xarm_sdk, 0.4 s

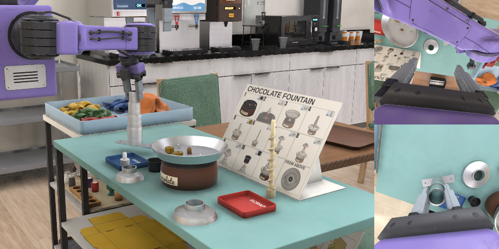R 504 126 212, 17 11 -98, 51 -86 0, 38. L 535 -10 462, 0 0 -100, 0 100 0, 94. Base. Camera -310 -1543 537, 51 83 -23, 85 -53 0
right.set_servo_cartesian([504.0, 125.6, 212.2, -179.7, -11.8, 30.5])
right.set_gripper_position(341)
left.set_servo_cartesian([535.4, -9.6, 461.9, -180.0, 0.0, 180.0])
left.set_gripper_position(850)
base.move(0.0, 0.0, 0.0)

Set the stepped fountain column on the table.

right.set_servo_cartesian([507.7, 127.9, 203.4, -180.2, -12.0, 30.9])
right.set_gripper_position(235)
left.set_servo_cartesian([534.4, -10.8, 462.2, -179.9, 0.0, 180.0])
